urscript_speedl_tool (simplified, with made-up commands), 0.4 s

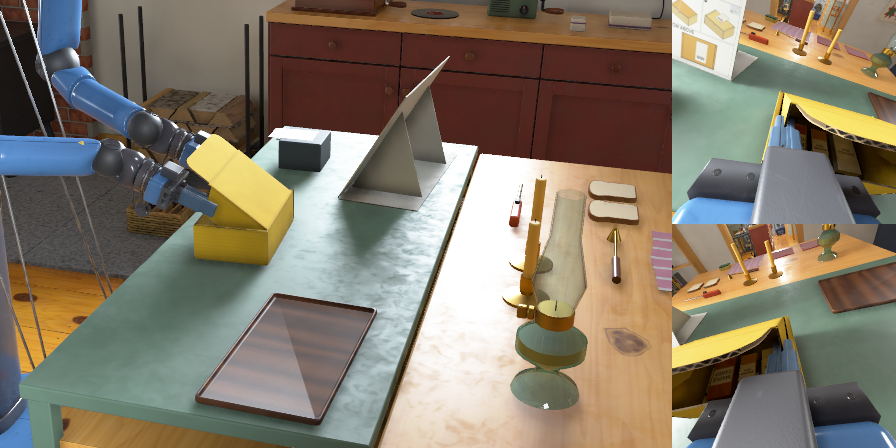R -228 710 1700, 91 37 -19, -22 6 -97, 2. L -192 709 1899, 92 38 -14, -13 -7 -99, 2. Base. Camera 819, 1 40 92, 100 -3 0

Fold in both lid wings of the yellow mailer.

right: speedl(in_tool([-0.035, 0.002, 0.003, 0.05, 0.26, -0.06]), a=5)
right: rq_move(185)
left: speedl(in_tool([-0.034, -0.002, 0.004, -0.05, 0.27, 0.07]), a=5)
left: rq_move(185)
set_base([0.000, 0.000, 0.000])
